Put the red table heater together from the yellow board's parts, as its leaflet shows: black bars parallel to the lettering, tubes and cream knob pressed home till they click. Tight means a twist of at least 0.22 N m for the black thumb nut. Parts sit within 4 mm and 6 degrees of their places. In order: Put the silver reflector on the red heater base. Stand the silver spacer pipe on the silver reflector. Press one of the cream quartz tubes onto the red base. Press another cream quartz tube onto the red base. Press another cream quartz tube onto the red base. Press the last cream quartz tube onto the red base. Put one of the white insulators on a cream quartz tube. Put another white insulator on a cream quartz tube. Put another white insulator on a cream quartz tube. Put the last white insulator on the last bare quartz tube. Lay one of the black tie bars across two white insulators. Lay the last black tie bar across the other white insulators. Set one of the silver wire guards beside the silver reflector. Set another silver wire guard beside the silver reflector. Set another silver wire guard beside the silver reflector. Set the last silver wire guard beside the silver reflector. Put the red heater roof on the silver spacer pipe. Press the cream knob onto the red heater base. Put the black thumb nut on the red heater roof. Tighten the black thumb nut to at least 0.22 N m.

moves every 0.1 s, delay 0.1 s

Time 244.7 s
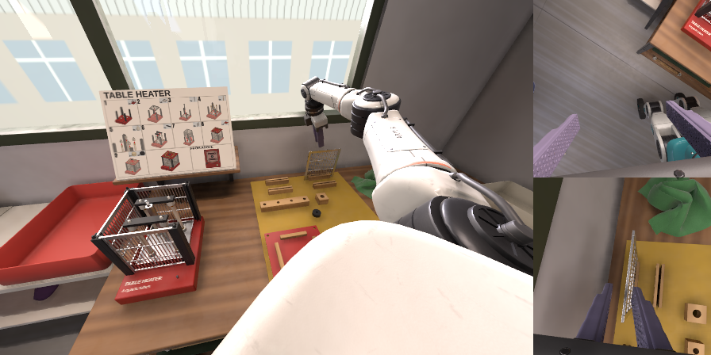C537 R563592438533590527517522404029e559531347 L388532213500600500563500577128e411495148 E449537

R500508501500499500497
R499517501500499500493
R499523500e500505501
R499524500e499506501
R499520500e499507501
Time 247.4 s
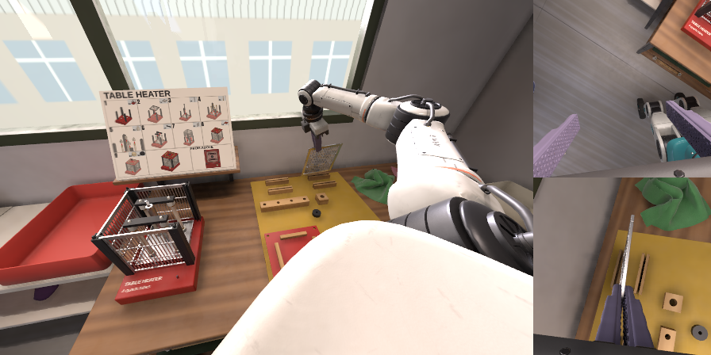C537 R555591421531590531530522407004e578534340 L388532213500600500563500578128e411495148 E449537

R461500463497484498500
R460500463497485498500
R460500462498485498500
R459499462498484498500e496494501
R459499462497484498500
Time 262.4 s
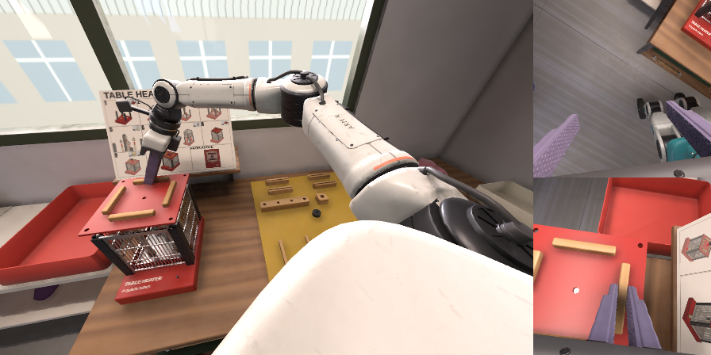C537 R413582355452587490483501599013e519522343 L388532213500600500563500577128e411495148 E449537

R501508500499500500500
R500508499
R500510499
R501509500
R501505500499500500500
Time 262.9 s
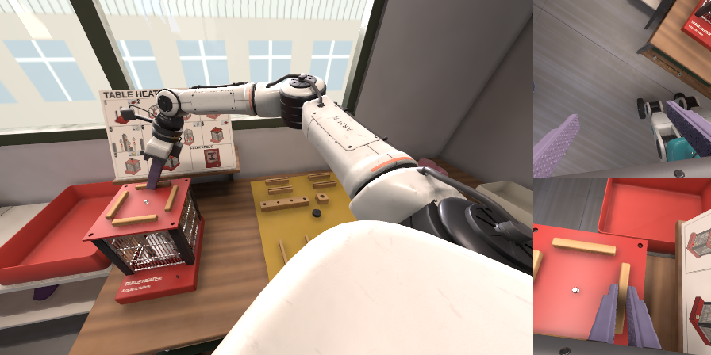C537 R413587355451587490483502598013e519523343 L388531213500600500563500578128e411494148 E449537

hold
hold
hold
R501499500
R501494500
R500488500
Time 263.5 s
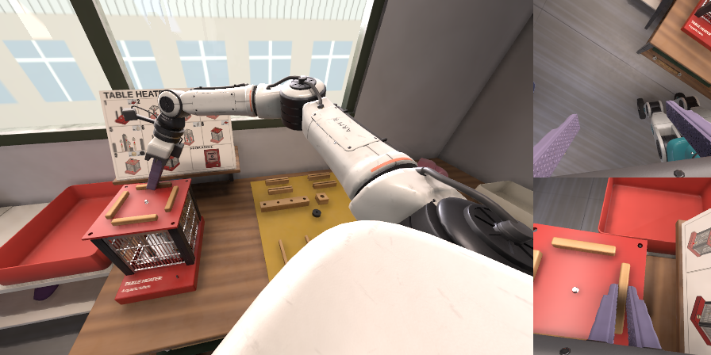C537 R413587355451587489483503599013e519524344 L388531213500600500563500577128e411494148 E449537

R500484499
R500485499
R500489500
R500493500
hold
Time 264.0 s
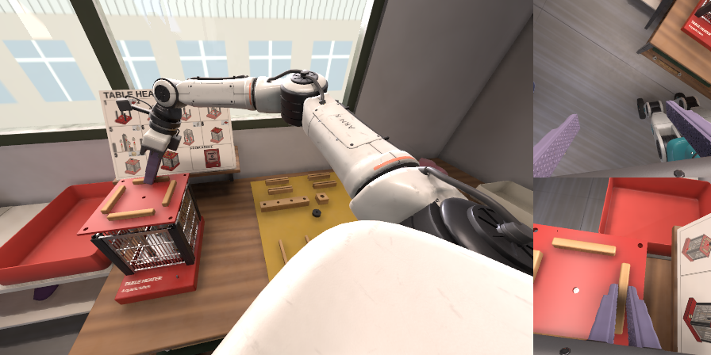C537 R413581355452587490483502598013e519522343 L388531213500600500563500578128e411494148 E449537

hold
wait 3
R501499499
hold
hold
hold
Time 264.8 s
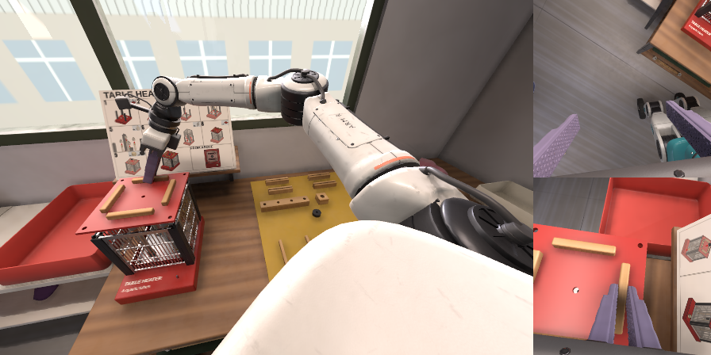C537 R413581355451587490483502598013e519521343 L388531213500600500563500577128e411494148 E449537

R500502500500500500500
R500506500
R500508500
R500507500
R500508500e501501500
R500509499500500500500
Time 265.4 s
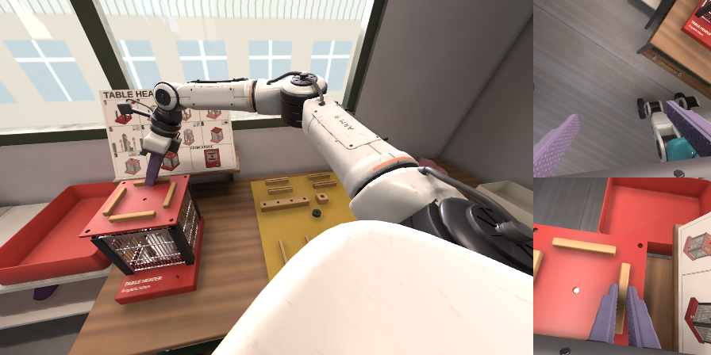C537 R413584355452587490483501599013e519523343 L388531213500600500563500577128e411494148 E449537

R500508499
R501508499500500500500
R501504500
R501501500
hold
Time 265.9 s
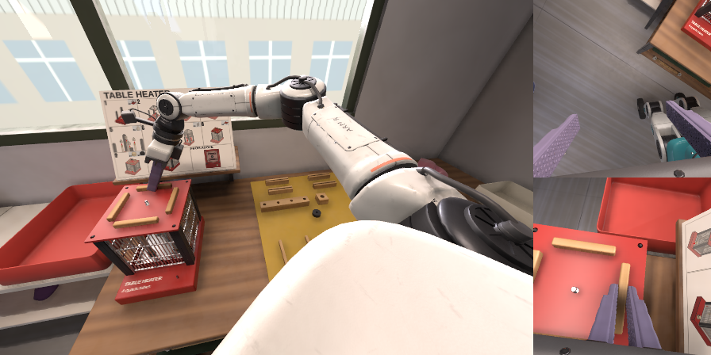C537 R413588355451587491483500599013e519524344 L388532213500600500563500577128e411495148 E449537

hold
R500501500500500500511
R500500500
hold
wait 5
R500498500
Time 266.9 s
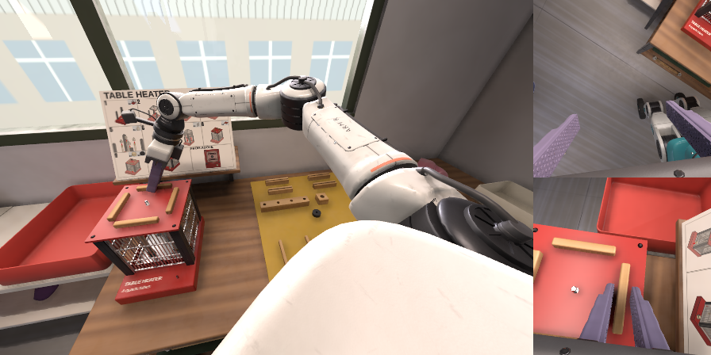C537 R413588355451587491483500599024e519524344 L388532213500600500563500577128e411495148 E449537

R502495500
R510487500500501500500
R521480501500502500500
R535484502500503500500
R547494502500505499500e547491506
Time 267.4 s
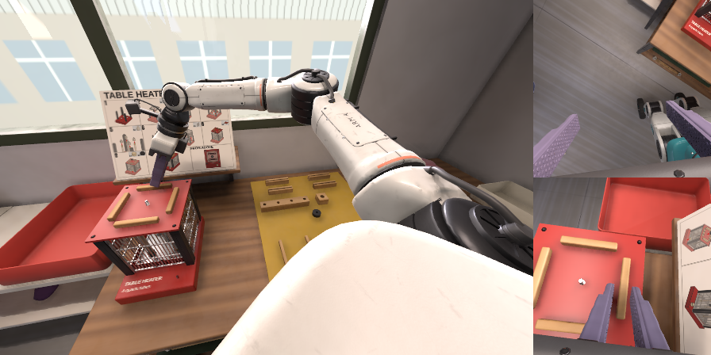C537 R419582355451587492485500599024e524521345 L388532213500600500563500577128e411495148 E449537

R552503501500505499500e550495504
R551508500500505499500
R550514499499505498500
R550518498499504498500
R550520498500504498500
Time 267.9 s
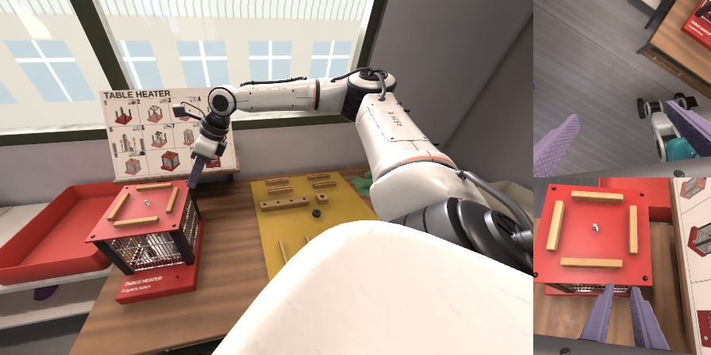C537 R447586356452587497495500600024e551521346 L388532213500600500563500578128e411495148 E449537

R549520497500505499500
R548520497499505499500
R549519498499504498500
R549519498499504498500
R549520497500505499500
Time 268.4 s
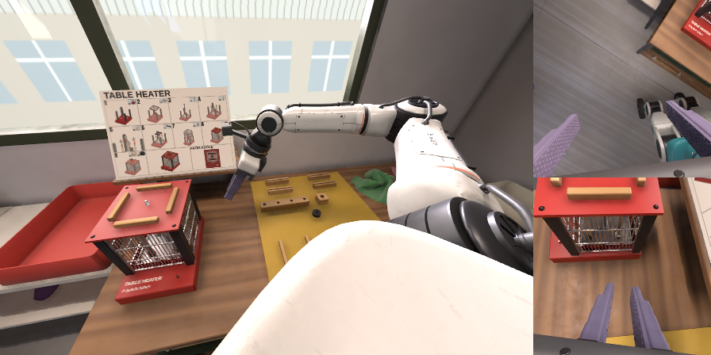C537 R474596354453588501504500600024e577533341 L388532213500600500563500577128e411495148 E449537

R549520497500505498500
R549519497500505498504e538530467
R548520496499504499500e535531463
R548520493499504499509e533529458
R549520492500505498500e529525455
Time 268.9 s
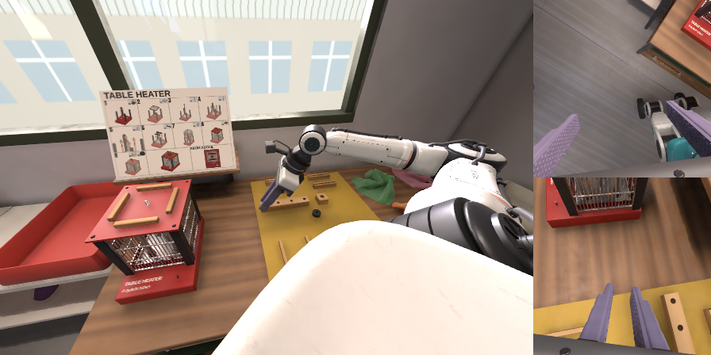C537 R500607352454589505513501599026e599549323 L388532213500600500563500578128e411495148 E449537

R548519491500505498505e526521452
R548519491500505498500e522517450
R548520491500505499505e518513448
R548520491499505499500e515508449
R548519491499505499505e513496453
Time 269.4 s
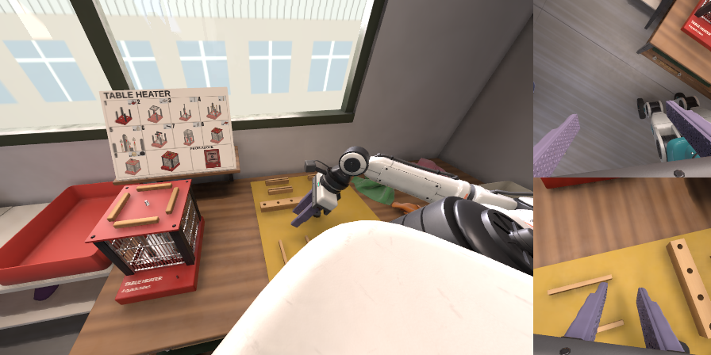C537 R527618347456589510522500598043e613561295 L388532213500600500563500577128e411495148 E449537

R548519490500505498500e513479458
R547519490500504498504e512466465
R546519491500504499500e508462473
R542517493500505499500e505462481
R531512495e503469490
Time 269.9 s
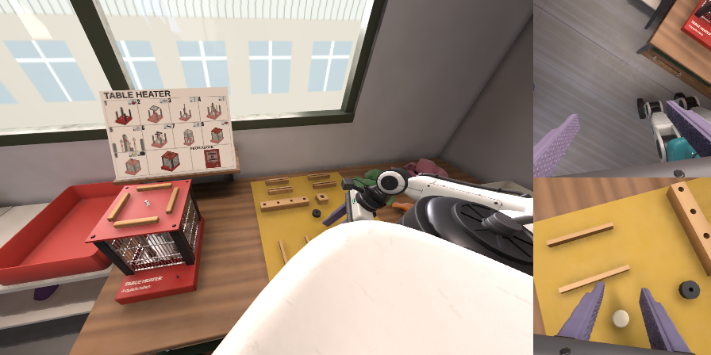C537 R553628342459590513530500595052e619549274 L388532213500600500563500577128e411495148 E449537

R520507497500502499500e501479497
R510504499e500490499
Re500496500
hold
hold
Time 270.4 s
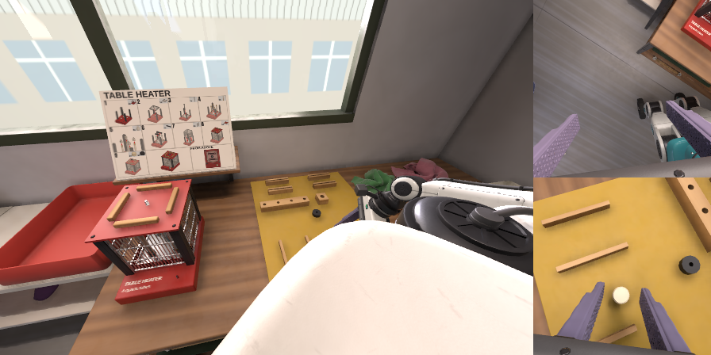C537 R560631341460591514533500594052e620539271 L388532213500600500563500577128e411494148 E449537

hold
hold
hold
R499500501
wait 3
R500508500500500500497e500497506
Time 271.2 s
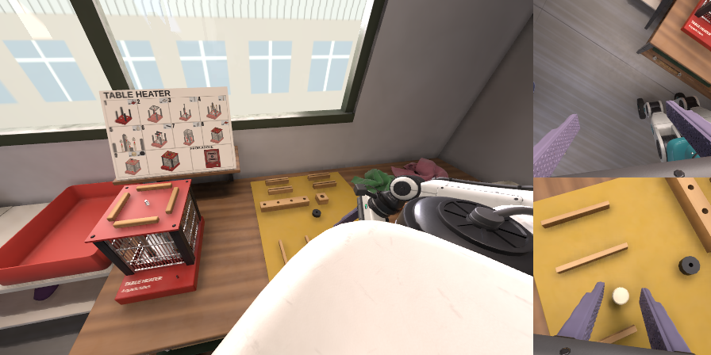C537 R560631341460591514533500594052e620539271 L388532213500600500563500577128e411495148 E449537

R499517500500500500493e500492513
R500522501e499492519
R500522501e498493521
R500519500e498495518
R500514499e498498513
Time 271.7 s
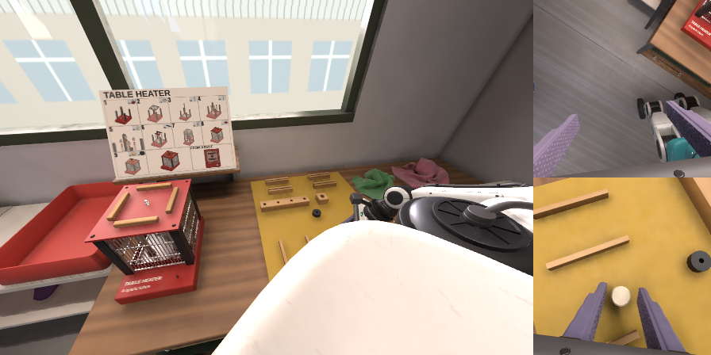C537 R560640341460591514533500594045e620536279 L388531213500600500563500577128e411495148 E449537

R501508500e499498507
Re500498502
hold
R500499499500500500460
R500500500500500500460
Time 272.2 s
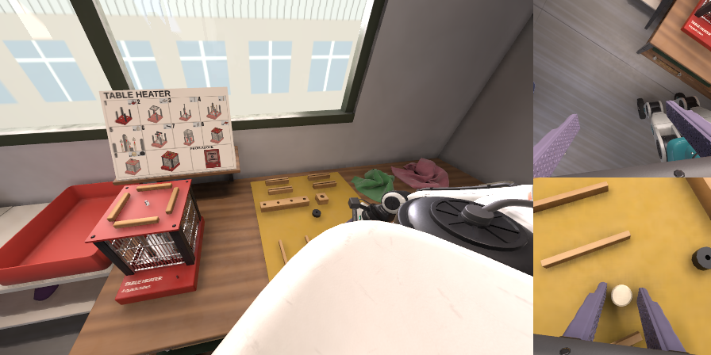C537 R560643341460591514533500594045e619536283 L388532213500600500563500577128e411495148 E449537

R500500500500500500460
hold
R500500500500500500470
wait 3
R494487502e498485506
R486475506500501500500e496477511
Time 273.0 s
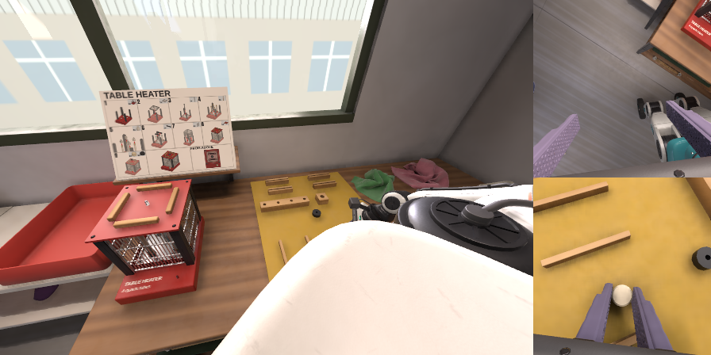C537 R560643341460591514533500594029e619536282 L388532213500600500563500577128e411495148 E449537

R471479512500502500500
R458489518500502501500
R452495519500502501500
R451495517500503500500e486509541
R449493514500503500500e485513538
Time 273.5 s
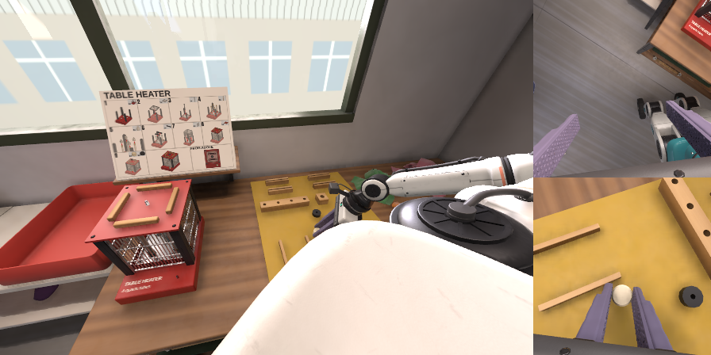C537 R543635348460591515536500593029e615530297 L388532213500600500563500577128e411495148 E449537

R449493512500504500500e483515537
R449493508500504500500e481514536
R448492505501504501500e477512536
R449493499500503501500e472512536
R449493495500503500500
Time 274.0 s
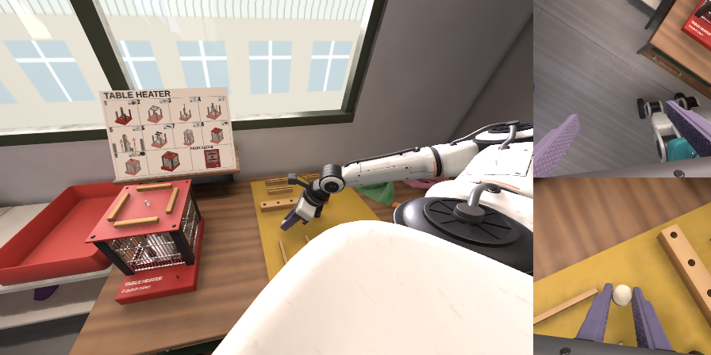C537 R515631354462591518542500591029e604537318 L388532213500600500563500577128e411495148 E449537

R450492489500504500500
R452493484500504501500
R454493479500504501500
R455493475500504500500
R458492470500503500500
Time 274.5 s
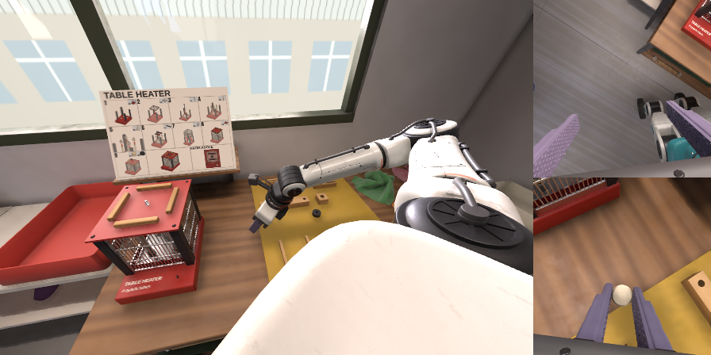C537 R488627347463591520548500588029e584542337 L388532213500600500563500577128e411495148 E449537

R461493467500503500500e449505521
R465494463500503501500e447503517
R467494460500503501500
R469494459499503500500
R471494458499503500500
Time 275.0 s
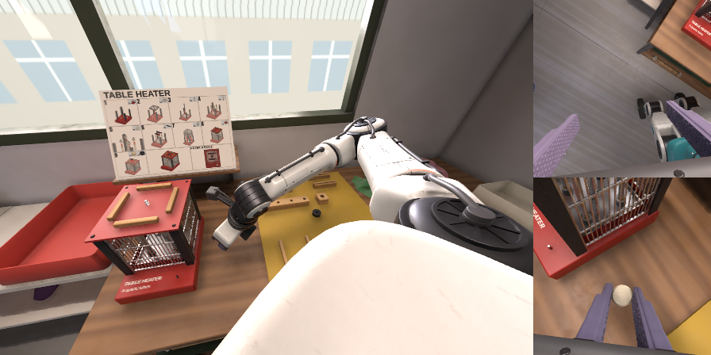C537 R467623328464590523553500585029e556545348 L388531213500600500563500578128e411494148 E449537

R473495457
R472496460500502500500e440507493
R466500472e446505490
R460504485499501500500e456505488
R460509497e468504489
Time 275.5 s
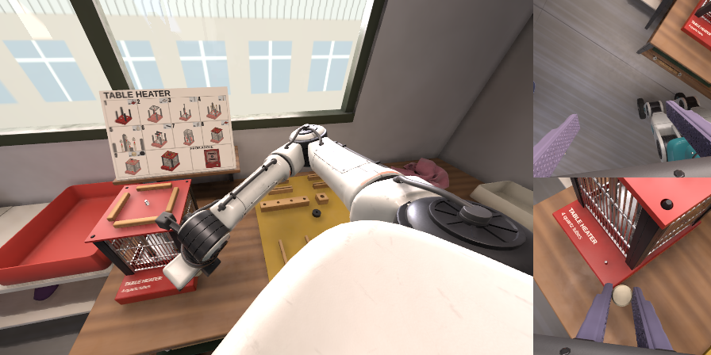C537 R450621308465590525557499582029e524549346 L388531213500600500563500577128e411494148 E449537

R464511506
R478512509
R492512508
R499508505
R501503502
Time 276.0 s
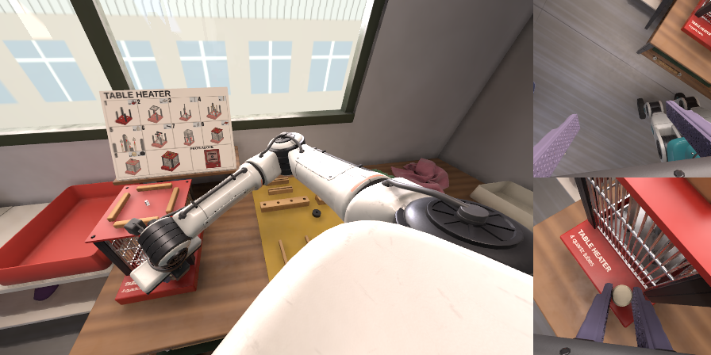C537 R436627309466591524557500582029e514552342 L388532213500600500563500577128e411495148 E449537

hold
hold
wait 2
R500503500501500500500
R499506501
R499507501
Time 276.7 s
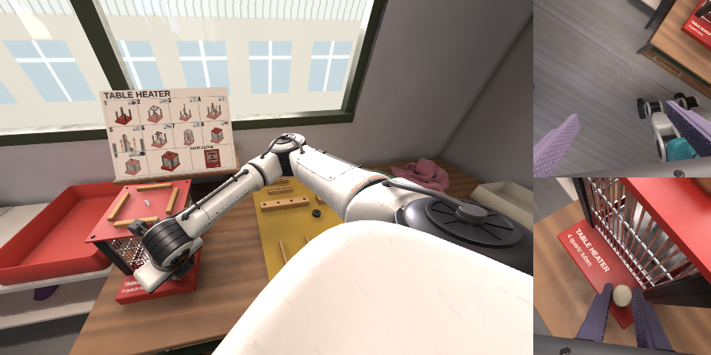C537 R436629310465591524557500582029e514553342 L388532213500600500563500578128e411495148 E449537

R499507501
R499507500
R500505499
R500503500
hold
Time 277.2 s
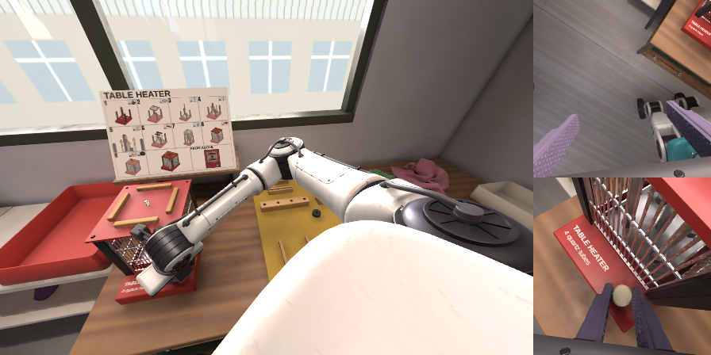C537 R435632310465591524557500582029e514555342 L388532213500600500563500577128e411495148 E449537

hold
hold
R500503500
R500506500501500500500
R500507500
R501507500
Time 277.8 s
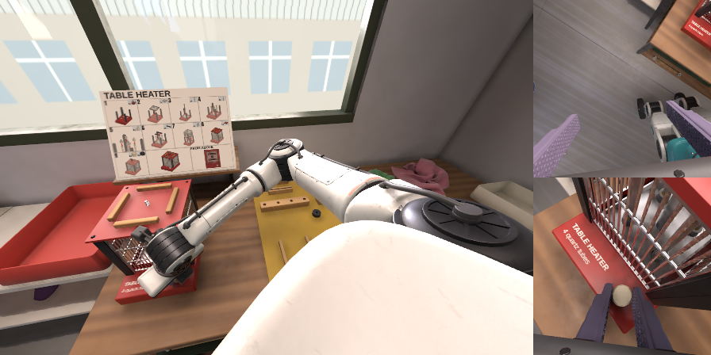C537 R435634310465590525557499582029e514556342 L388532213500600500563500577128e411495148 E449537

R501510500
R501512500
R500512500
R500511500
R501507500
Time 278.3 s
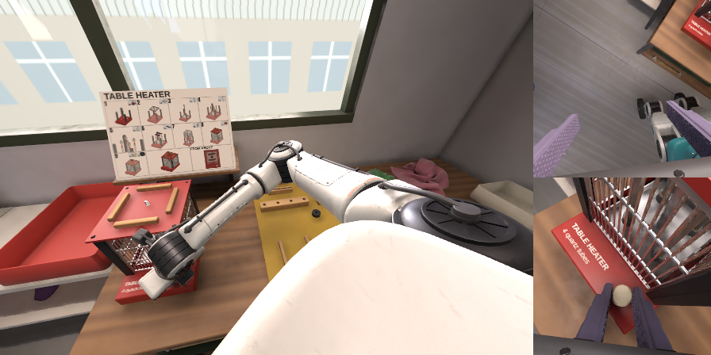C537 R435634310464590526557499582029e513557342 L388532213500600500563500577128e410495148 E449537

R501503500
R501500500
R500497500e498493501
R500496500e499494501
hold
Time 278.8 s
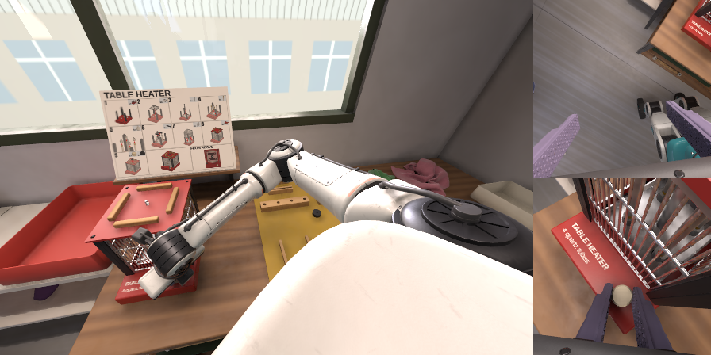C537 R435634310465590525557499582029e514556342 L388532213500600500563500578128e411495148 E449537

hold
hold
R500498500500500500512
R500499500
hold
R501500500
